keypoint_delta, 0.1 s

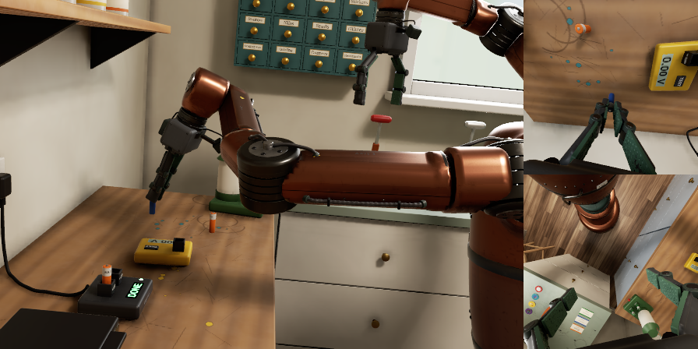R 281 101 1269, 0 100 0, -72 0 -69, 138. L -210 339 1201, -37 92 11, -27 0 -96, 13. Camera 444, 2 22 97, 100 -9 0

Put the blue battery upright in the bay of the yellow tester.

R501500500499500501499500501 L529491448506502512499503487
